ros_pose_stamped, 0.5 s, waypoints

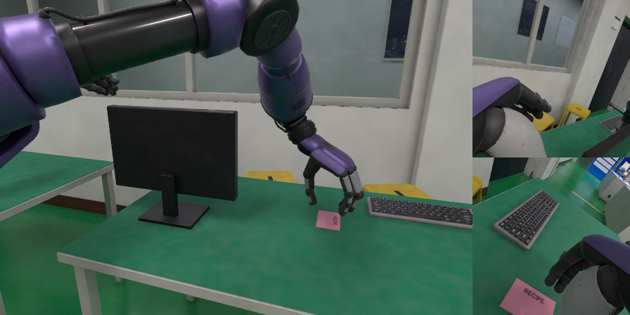R 850 -824 825, 4 3 -100, -3 -100 -3, 70, tips 26 34 218, 37 130 219, 7 130 219, -22 131 213, -48 135 191. L 765 29 1179, -14 -80 -58, -94 29 -17, 168, tips 26 18 216, 37 -182 218, 7 -183 219, -22 -184 213, -49 -181 180. Camera -140 -836 1264, 91 31 -29, 32 -95 0
right_pose: {position: {x: 0.8501, y: -0.8244, z: 0.8252}, orientation: {x: -1.000, y: 0.015, z: -0.022, w: 0.015}}
right_gripper: {position: 0.0699}
right_thumb: {thumb_x: 0.0263, thumb_y: 0.0342, thumb_z: 0.2176}
right_index: {index_x: 0.0366, index_y: 0.1301, index_z: 0.2192}
right_middle: {middle_x: 0.0072, middle_y: 0.1304, middle_z: 0.2188}
right_ring: {ring_x: -0.0217, ring_y: 0.1314, ring_z: 0.2128}
right_little: {little_x: -0.0482, little_y: 0.1347, little_z: 0.1910}
left_pose: {position: {x: 0.7649, y: 0.0291, z: 1.1792}, orientation: {x: 0.498, y: -0.737, z: 0.330, w: 0.316}}
left_gripper: {position: 0.1680}
left_thumb: {thumb_x: 0.0262, thumb_y: 0.0185, thumb_z: 0.2162}
left_index: {index_x: 0.0369, index_y: -0.1823, index_z: 0.2183}
left_middle: {middle_x: 0.0070, middle_y: -0.1829, middle_z: 0.2193}
left_ring: {ring_x: -0.0219, ring_y: -0.1839, ring_z: 0.2128}
left_little: {little_x: -0.0491, little_y: -0.1807, little_z: 0.1800}

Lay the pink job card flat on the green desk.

right_pose: {position: {x: 0.8681, y: -0.8318, z: 0.7933}, orientation: {x: -1.000, y: 0.002, z: -0.002, w: 0.000}}
right_gripper: {position: 0.0701}
right_thumb: {thumb_x: 0.0265, thumb_y: 0.0339, thumb_z: 0.2176}
right_index: {index_x: 0.0366, index_y: 0.1302, index_z: 0.2192}
right_middle: {middle_x: 0.0072, middle_y: 0.1305, middle_z: 0.2187}
right_ring: {ring_x: -0.0217, ring_y: 0.1312, ring_z: 0.2128}
right_little: {little_x: -0.0481, little_y: 0.1349, little_z: 0.1909}
left_pose: {position: {x: 0.7648, y: 0.0290, z: 1.1791}, orientation: {x: 0.496, y: -0.738, z: 0.330, w: 0.318}}
